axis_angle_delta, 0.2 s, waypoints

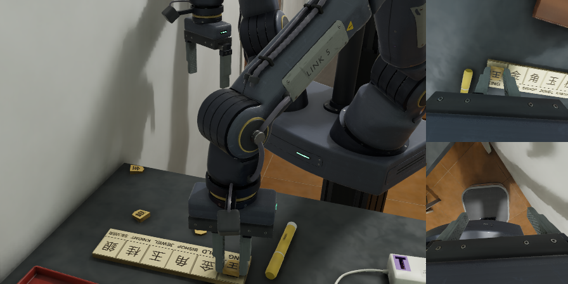R 300 -136 151, 0 0 -100, 0 -100 0, 110. L 547 249 30, 0 1 -100, 67 -74 0, 23. Camera 834 583 469, -53 -70 -48, -79 61 -1

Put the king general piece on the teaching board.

right position: 0.0 0.0 0.0; rotation: 0.14 -0.99 0.04 0.1
left position: 0.0 0.0 -0.6; rotation: -0.14 -0.56 0.82 0.1; gripper: 3.3
